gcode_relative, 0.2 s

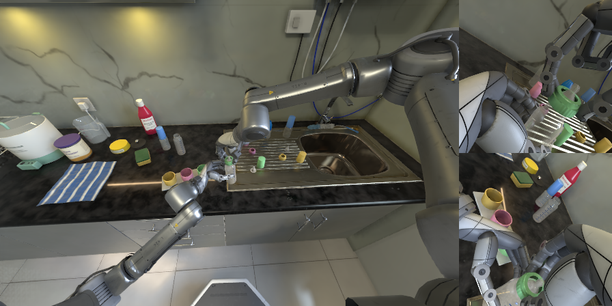R 551 -11 1024, 5 -13 -99, 64 77 -7, 29, tips 15 27 134, 27 73 135, 7 73 135, -11 46 60. L 550 -15 957, 20 -93 -31, -98 -21 1, 33, tips 14 -25 134, 25 -74 135, 6 -75 135, -10 -74 131. Camera 137 -2 1470, 71 -2 -70, -3 -100 0

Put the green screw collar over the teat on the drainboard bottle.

T1 G91 G1 X0.2 Y-0.1 Z-3.1 A2.6 B3.5 C0.1 S14.2
T2 G91 G1 X-0.3 Y0.4 Z0.2 A0.0 B0.0 C0.0 S18.7
